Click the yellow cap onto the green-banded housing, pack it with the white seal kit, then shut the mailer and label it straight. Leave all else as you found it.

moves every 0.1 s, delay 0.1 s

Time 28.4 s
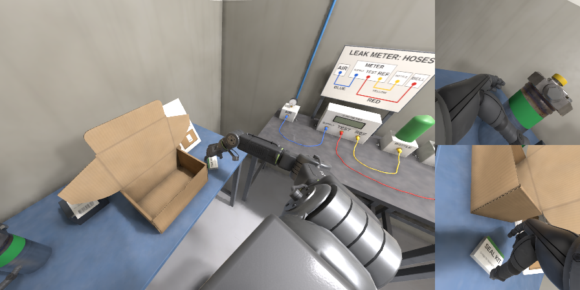C543 R494645379496594534401500487048t513498604i513581605m505536563r492533555l482533550e574595321 L347632262468500595595500532080t513519599i517402599m503402600r490401597l476404580e397594169 E461543

hold
L501499499
hold
R501500501
R502500501
hold
R501499499
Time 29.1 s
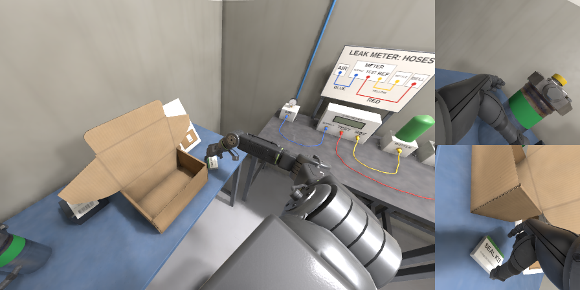C543 R494645379496594534401500486048t513498604i513581605m505536563r492533555l482533550e573596321 L347632262468500595595500532080t513519599i517402599m503402600r490401597l476404580e397594169 E461543

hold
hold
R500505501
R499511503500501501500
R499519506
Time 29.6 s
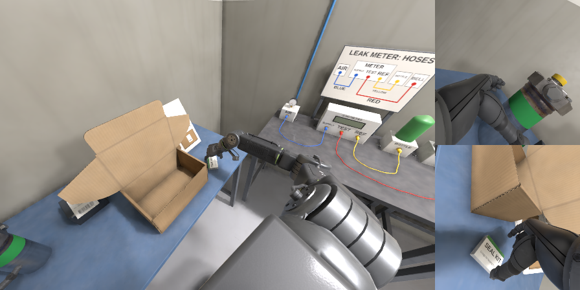C543 R494646379496594534401500486048t513498604i513581605m505536563r492533555l482533550e573596321 L347632262468500595595500532080t513519599i517402599m503402600r490401597l476404580e397594169 E461543

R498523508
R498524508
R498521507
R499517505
